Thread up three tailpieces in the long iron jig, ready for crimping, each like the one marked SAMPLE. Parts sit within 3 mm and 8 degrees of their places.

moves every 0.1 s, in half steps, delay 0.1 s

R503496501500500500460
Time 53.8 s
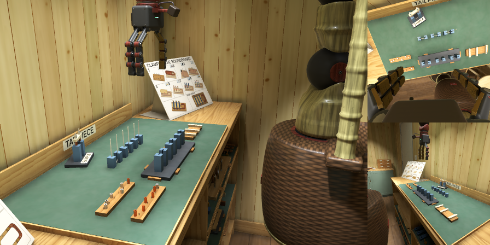C517 R477535482500600500544500590132e575428481

R499500509501498502460
R495504523501496504460
R487518542502496506500
R479532559502496506500
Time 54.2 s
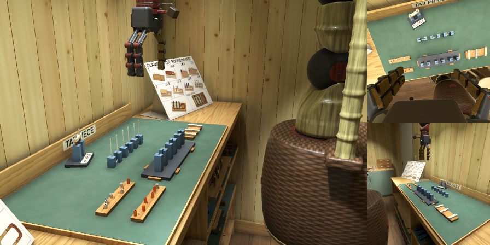C517 R475536485499600501542500591131e575428482

R472550570502494506460
R470562575504494505460
R471568577504494505460
R472570576504494507460
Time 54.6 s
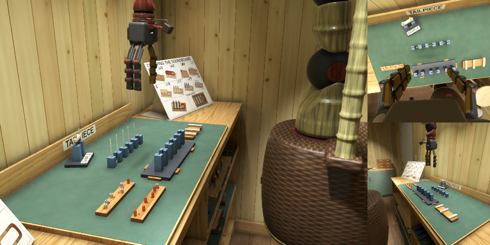C517 R469547499496600502539500592100e568431485

R472570576502494508461
R472572576502494508500
R471570577502494508500
R470570575504494507500
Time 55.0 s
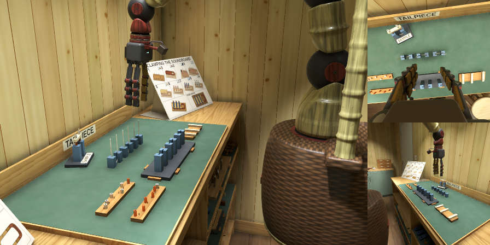C517 R463562514492600502535501594063e558437492

R472560570504494507500
R478552560502494508500
R485538543502494508500
R495530523502494508500
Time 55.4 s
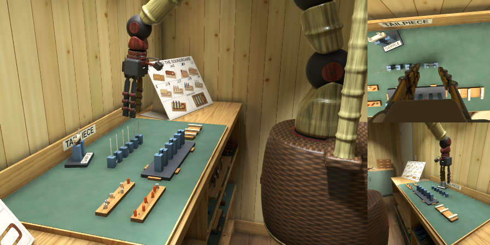C517 R457575527488599503531501595056e549444499

R500516506
R503506501503498503500
hold
hold
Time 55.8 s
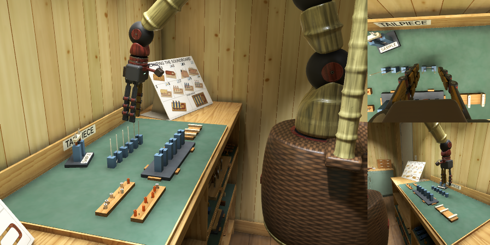C517 R456578529485599504529500596056e547446500

hold
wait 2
R506494500
hold
R504494501
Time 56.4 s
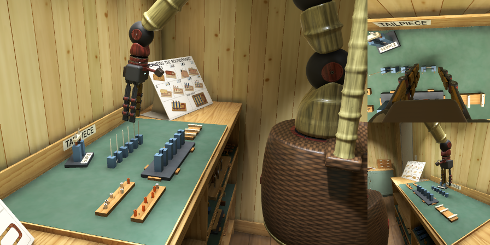C517 R456578529485599505529500596056e547446500

hold
hold
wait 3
R508510498499498503500
R511526496
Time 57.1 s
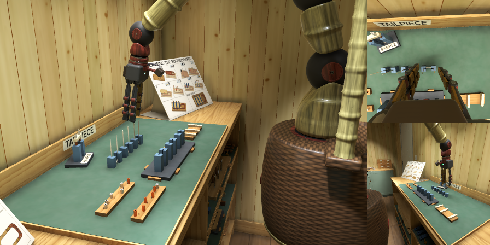C517 R456578529485599505529500596056e547446500

R511534496501500502500
R506530500503500503478
R504518501
R504506501
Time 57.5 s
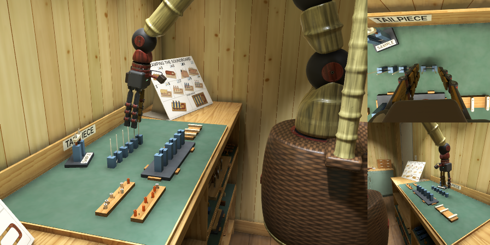C517 R458584528483598505528500596056e546448500

R504498499
hold
hold
hold
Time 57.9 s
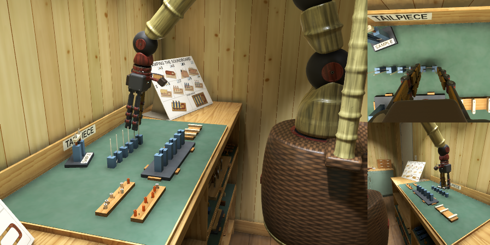C517 R458586528483598506528499596044e546448500

hold
hold
hold
R503482501498500501490
R503464501
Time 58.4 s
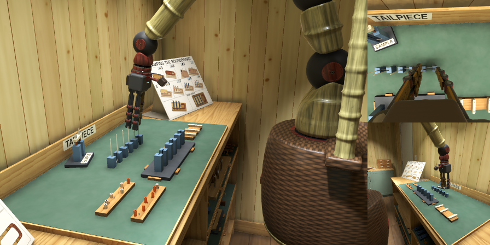C517 R458586528483598505528499596041e546448500

R507444502500500500500
R516438499
R540440493
R567450486499500498500
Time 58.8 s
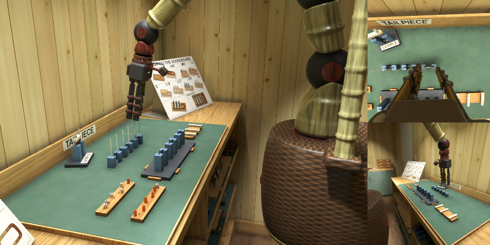C517 R459577528483598505528500596041e551444499

R591458481
R603460479
R607464480
R603468481497500497500
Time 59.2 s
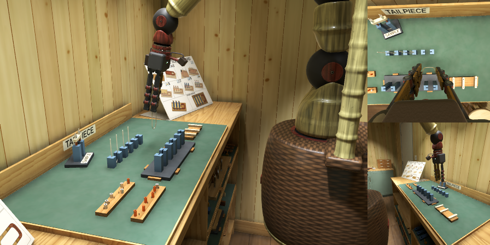C517 R475568524483598505528500596041e566435495

R591484483
R575500484
R549516490499502496500
R524520496
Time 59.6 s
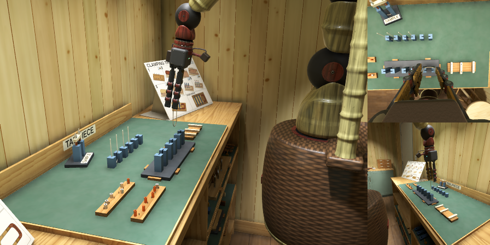C517 R493565521483599504528501596041e581430490

R506514500
hold
R504496501
hold
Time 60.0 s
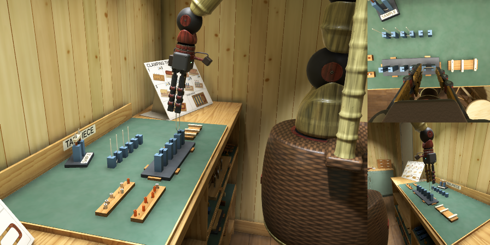C517 R495568520485599504528501596041e581431491

hold
hold
hold
hold
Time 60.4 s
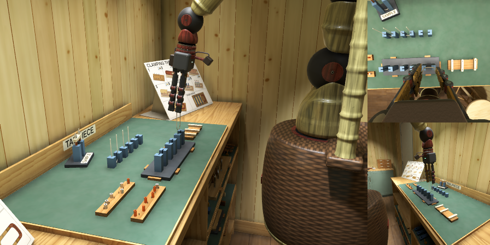C517 R496568520485599504528501596041e581431490

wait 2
R504498501
R506502498497498499500
R507506496495498497500
R506508498
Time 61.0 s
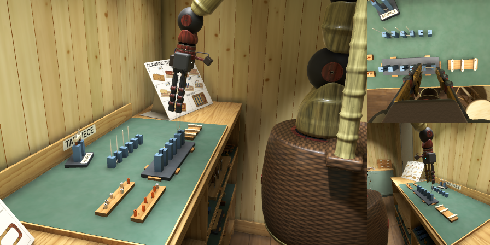C517 R496568520485599504528501596041e581431491

R503510501
R503510501
R504510499
R504508499
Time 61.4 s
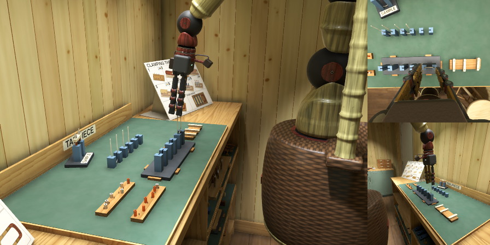C517 R496571519486599502528502596041e579431491

R504508501
R503510501
R503510501
R503510501
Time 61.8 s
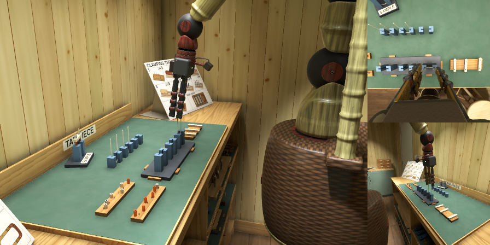C517 R497573519486599502528502596041e578432492

R503508501
R503508501
R502508499
R502510499
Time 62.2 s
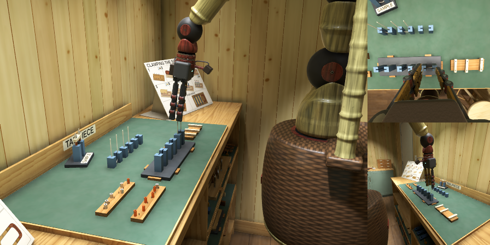C517 R496576519486599502528502596041e576433492

R502510499
R503510501
R504510501
R504510501
